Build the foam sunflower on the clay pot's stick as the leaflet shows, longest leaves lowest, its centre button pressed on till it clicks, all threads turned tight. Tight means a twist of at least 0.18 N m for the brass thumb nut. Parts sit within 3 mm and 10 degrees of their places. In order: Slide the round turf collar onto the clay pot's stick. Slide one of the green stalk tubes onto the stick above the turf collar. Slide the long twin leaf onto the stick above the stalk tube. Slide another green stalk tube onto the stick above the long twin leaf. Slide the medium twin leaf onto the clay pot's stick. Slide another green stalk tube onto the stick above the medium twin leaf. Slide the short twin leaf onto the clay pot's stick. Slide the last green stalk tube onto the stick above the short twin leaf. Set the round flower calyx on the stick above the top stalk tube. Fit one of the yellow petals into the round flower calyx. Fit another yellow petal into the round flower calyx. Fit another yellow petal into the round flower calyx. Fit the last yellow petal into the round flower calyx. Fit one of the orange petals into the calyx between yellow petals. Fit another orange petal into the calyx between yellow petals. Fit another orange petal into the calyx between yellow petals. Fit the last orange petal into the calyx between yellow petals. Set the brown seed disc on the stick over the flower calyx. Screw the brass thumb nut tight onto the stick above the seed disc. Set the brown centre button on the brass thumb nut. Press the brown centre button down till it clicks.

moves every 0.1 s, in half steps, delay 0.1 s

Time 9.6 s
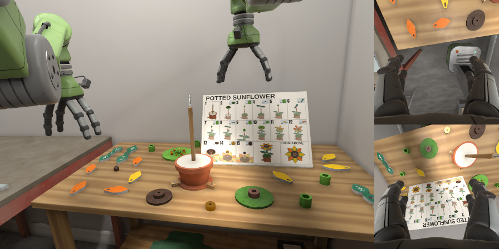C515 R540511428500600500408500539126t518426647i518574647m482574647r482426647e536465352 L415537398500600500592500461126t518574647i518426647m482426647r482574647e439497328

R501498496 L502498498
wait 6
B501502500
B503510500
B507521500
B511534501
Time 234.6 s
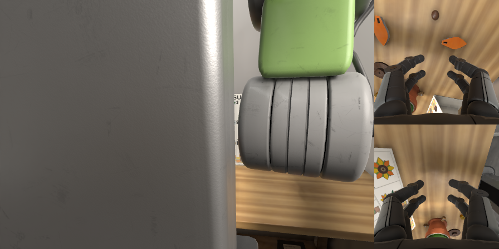C515 R575565410500600500477500403049t518467647i518532647m482532646r482468647e543523343 L444570464500600500497500600048t519532647i518468647m482468646r482532646e438521388

R499492498e498494501 L501492498e501492502
R499492498e498494501 L501492498e502494501
Re500496500 Le501496502
R499494498e501496502 L499494498e501496502
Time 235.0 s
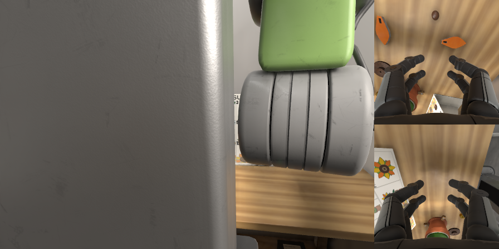C515 R575563410500600500477500403049t518467647i518532647m482532646r482468647e543522343 L444568464500600500497500600048t519532647i518468647m482468646r482532646e439520388

R499492498e501496502 L499494498e501494502
Re500496500 Le501494502
R499494498e498496501 L499494498e501494502
R499494498e498494501 L499492498e501494502
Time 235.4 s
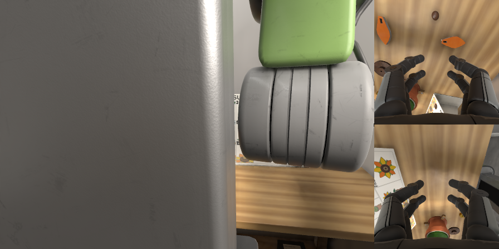C515 R575562410500600500477500403049t518467647i518532647m482532646r482468647e543521343 L444567464500600500497500600048t519532647i518468647m482468646r482532646e439519388

R499492498e500494500 L499490498e501494502
Re500496500 Le501496502
R499494498e501496502 L499494498e501496502
Re500494500 Le501490502
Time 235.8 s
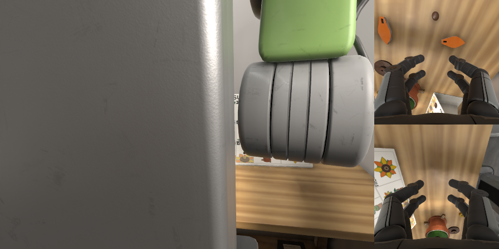C515 R575561410500600500477500403049t518467647i518532647m482532646r482468647e543519343 L444566464500600500497500600048t519532647i518468647m482468646r482532646e439518388

R499488498e501490502 L499488498e501488502
R499486498e501490502 L499488498e501490502
R499488498e501492502 L499488498e501494502
Re500492500 Le501490502
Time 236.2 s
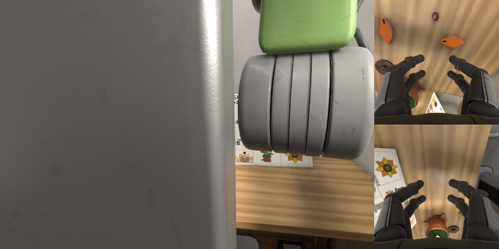C515 R575559410500600500477500403049t518467647i518532647m482532646r482468647e543518343 L444565464500600500497500600048t519532647i518468647m482468646r482532646e439516388

R499488498e500490500 L499488498e501490502
R499490498e500494500 Le501492502
R499492498e501496502 L499490498e501496502
Re501498502 Le501496502
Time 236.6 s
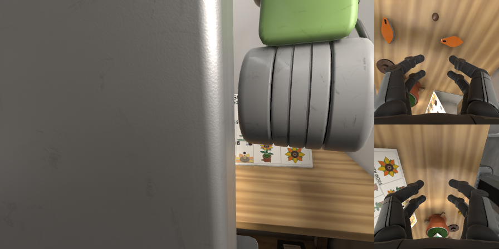C515 R575558410500600500477500403049t518467647i518532647m482532646r482468647e543516343 L444563464500600500497500600048t519532647i518468647m482468646r482532646e439514388

R499494498e501496502 L499494498e501496502
Re498496501 L499496498e501496502
R499494498 L499494498e501490502
R499488498 L499488498e501484502
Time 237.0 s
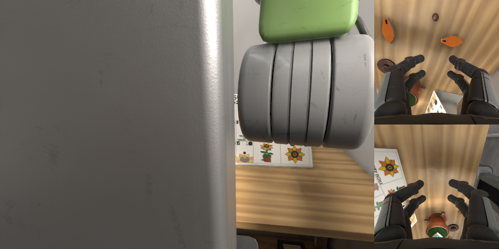C515 R575557410500600500477500403049t518467647i518532647m482532646r482468647e543515343 L444562464500600500497500600048t519532647i518468647m482468646r482532646e439513388

R499480498e501486502 L499482498e501486502
Re500488500 Le501488502
R499486498e501490502 L499486498e501490502
Re501492502 L499488498e501492502
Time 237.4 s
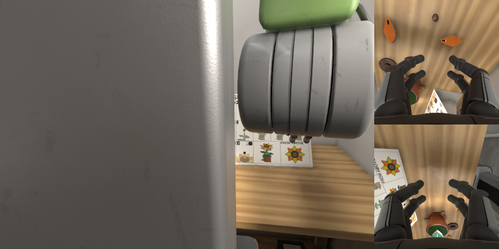C515 R575554410500600500477500403049t518467647i518532647m482532646r482468647e543513343 L444560464500600500497500600048t519532647i518468647m482468646r482532646e439511388

R499492498 L499490498e501490502
R499490498e500492500 L499490498e501490502
R499488498e501492502 L499488498e501492502
Re501496502 Le501496502
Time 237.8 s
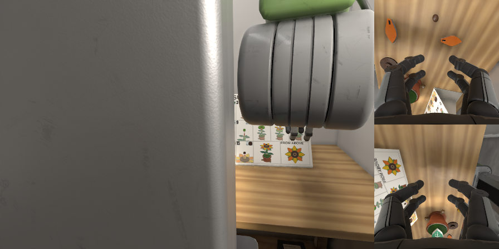C515 R575553410500600500477500403049t518467647i518532647m482532646r482468647e543511343 L444558464500600500497500600048t519532647i518468647m482468646r482532646e438509388

R501494498e501496502 L499494498e501496502
Re501496502 Le501496502
R499494498e498496501 L499492498e501496502
Re498498501 Le501496502
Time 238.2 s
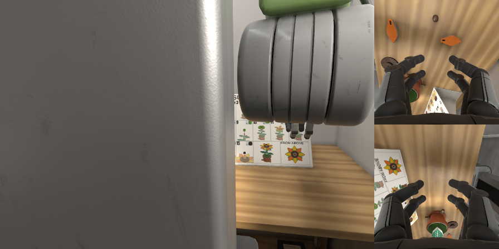C515 R575551410500600500477500403049t518467647i518532647m482532646r482468647e543510343 L444557464500600500497500600048t519532647i518468647m482468646r482532646e438508388

R499496498
L499500498
hold
hold
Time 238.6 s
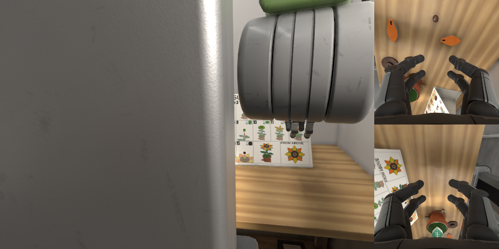C515 R575551410500600500477500403049t518467647i518532647m482532646r482468647e543509343 L444556464500600500497500600048t519532647i518468647m482468646r482532646e438507388

L487506491500490500500t500503500i500497500m500497500r500503500
L472514481500478500500
L454524469500464500500i500498500
L442532462500454500500
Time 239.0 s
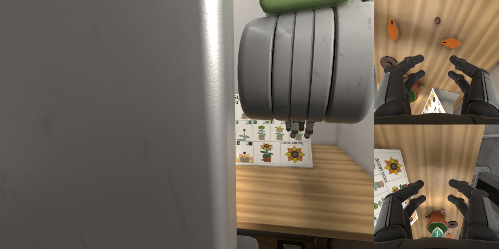C515 R576551410499600500477500403049t518467647i518532647m482532646r482468647e543509343 L441558462500600500489500599052t519534647i518466647m482466646r482534646e437508386

L432538457500446500500
L427540454500442500500
L427540454500440500500
L427540454500440500500
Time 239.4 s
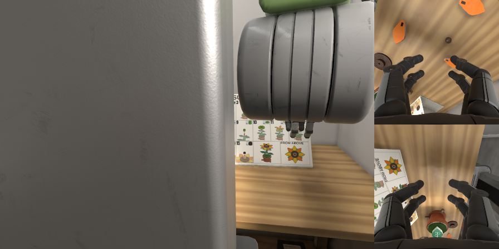C515 R575551410499600500477500403049t518467647i518532647m482532646r482468647e543509343 L428565454500600500454500589053t519535647i518465647m482465646r482535646e433513378

L427542454498442501500
L427542454498442501500
L427542454501440502500
L427540454501440502500
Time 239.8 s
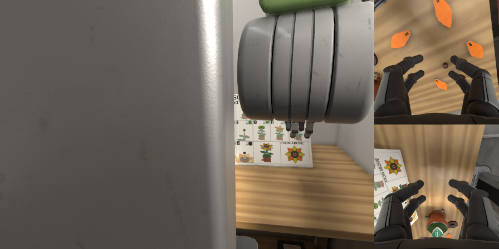C515 R575551410499600500477500403049t518467647i518532647m482532646r482468647e543509343 L413574445501600500422501562053t519535647i518465647m482465646r482535646e429516370

L432538457500444500500
L437534461500450500500
L452528468501462502500
L467518478501474502500
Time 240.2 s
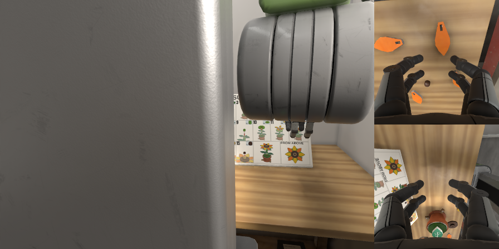C515 R575551410500600500477500403049t518467647i518532647m482532646r482468647e543509343 L399582437501600500404501527053t519535647i518465647m482465646r482535646e426519365

L484508488501486502500
hold
hold
L499498498500500500500
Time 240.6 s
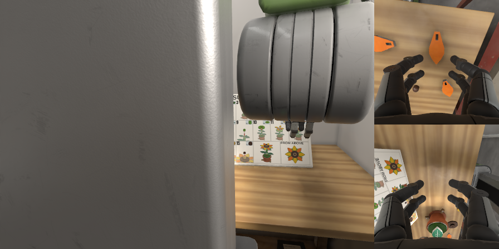C515 R575551410500600500477500403049t518467647i518532647m482532646r482468647e543509343 L394585434500600500401500514053t519535647i518465647m482465646r482535646e426520363

L499500498
L500512500
L502526499
L501536498
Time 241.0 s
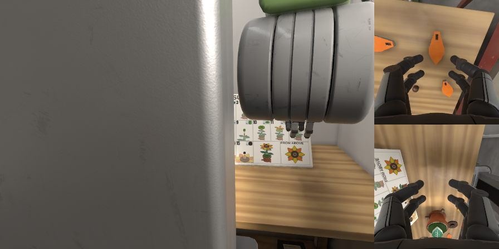C515 R575551410500600500477500403049t518467647i518532647m482532646r482468647e543509343 L394586434500600500401500514053t519535647i518465647m482465646r482535646e426520363

L500538500500500500500
L499536498
L499530498
L501516498
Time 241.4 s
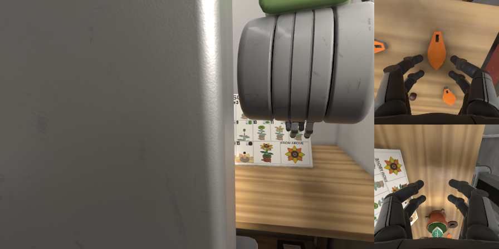C515 R575551410500600500477500403049t518467647i518532647m482532646r482468647e543509343 L394593434500600500401500514053t519535647i518465647m482465646r482535646e425523364

hold
L501502498
hold
Lt500497500i500503500m500503500r500498500
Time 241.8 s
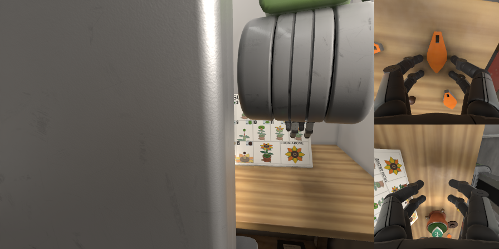C515 R575551410500600500477500403049t518467647i518532647m482532646r482468647e543509343 L394595434500600500401500514053t519535647i518466646m482465646r482535646e425524364

Lt500492500i500508500m500508500r500492500
Lt500488500i500512500m500512500r500488500
Lt500495500i500511500m500511500r500488500
Lt500495500i500505500m500505500r500495500
Lt500498500i500501500
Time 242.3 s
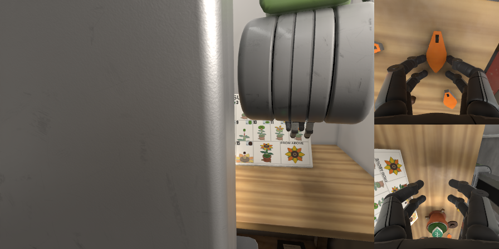C515 R575551410500600500477500403049t518467647i518532647m482532646r482468647e543509343 L395595434500600500401500514037t519526647i518472647m482475647r482526646e425524364

Lt500494499i500506499m500504499r500497499
Lt500492497i500511497m500509497r500492497
L499498498i500512497
L499480498t500492498i500513497m500507498r500493498
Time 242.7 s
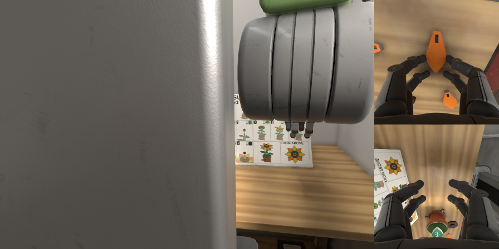C515 R575551410500600500477500403049t518467647i518532647m482532646r482468647e543509343 L395595434500600500401500514036t519524647i518472647m482480645r482521645e425524364

L499458498i500513497
L499448498m500501500r500498500
L499452498i500512497
L499470498
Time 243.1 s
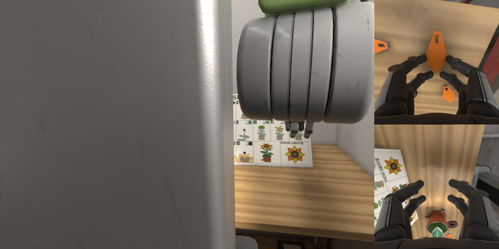C515 R575551410500600500477500403049t518467647i518532647m482532646r482468647e543509343 L394589434500600500401500514035t519524647i518474647m482486644r482515643e426522363

L500486500
hold
hold
L501500498
